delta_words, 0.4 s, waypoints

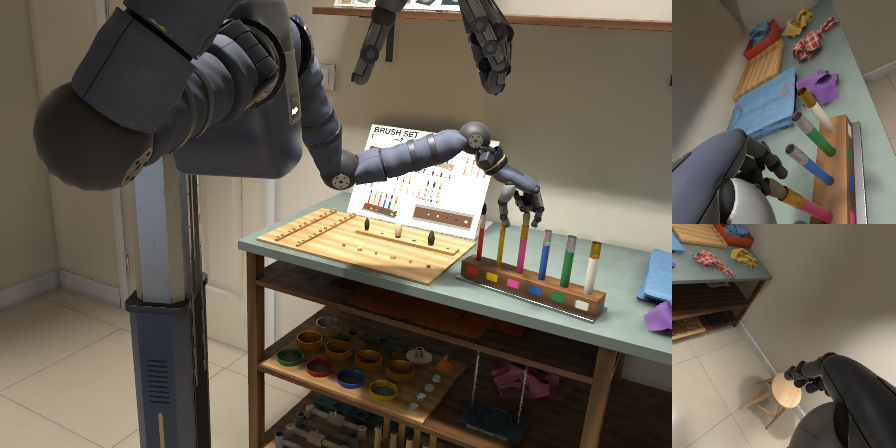R 84 62 597, 0 100 0, 100 0 -9, 96, tips 15 -12 123, 21 106 124, 4 106 125, -13 107 122, -28 104 102. L 439 466 1386, 10 100 -1, -98 10 14, 29, tips 15 -17 124, 15 -77 125, 6 -44 72, -10 -40 66, -22 -39 60. Base. Camera 643, 1 33 94, 100 -3 0

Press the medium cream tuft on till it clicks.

R right 3 up 1 away 2 tipaway 0 L up 18 away 2 tipleft 4 close 1t500500500i500500500m500501506r500500500l500500500 B500500500
